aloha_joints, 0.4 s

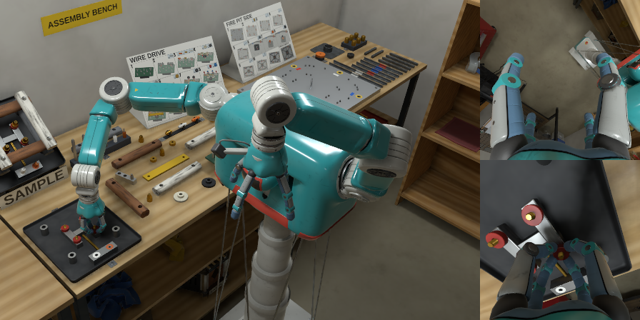R joints 65 71 -84 95 -92 65 115, 456 -390 38, 0 1 -100, -22 98 0, 17, tips 0 -15 123, 17 0 123, 0 16 123, -14 0 123. L joints 139 54 -102 59 -47 115 -54, 434 237 576, 0 0 -100, 0 -100 0, 126, tips 0 73 123, 73 0 123, 0 -73 123, -73 0 123. Torso joints 518. Base. Camera 1031 679 1240, -60 -51 -62, -68 73 6
[2.434, 0.934, -1.777, 1.035, -0.812, 2.015, -0.943, 1.00, 0.000, 0.073, 0.123, 0.073, 0.000, 0.123, 0.000, -0.073, 0.123, -0.073, 0.000, 0.123, 1.134, 1.235, -1.469, 1.652, -1.612, 1.137, 2.011, 0.14, 0.000, -0.015, 0.123, 0.017, 0.000, 0.123, 0.000, 0.016, 0.123, -0.014, 0.000, 0.123, 0.518, 0.000, 0.000, 0.000]

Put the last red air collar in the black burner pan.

[2.434, 0.933, -1.777, 1.033, -0.812, 2.015, -0.943, 1.00, 0.000, 0.073, 0.123, 0.073, 0.000, 0.123, 0.000, -0.073, 0.123, -0.073, 0.000, 0.123, 1.130, 1.231, -1.471, 1.648, -1.616, 1.132, 2.012, 0.02, -0.001, 0.001, 0.114, -0.004, 0.004, 0.112, -0.003, -0.007, 0.110, 0.005, 0.004, 0.112, 0.518, 0.000, 0.000, -0.001]
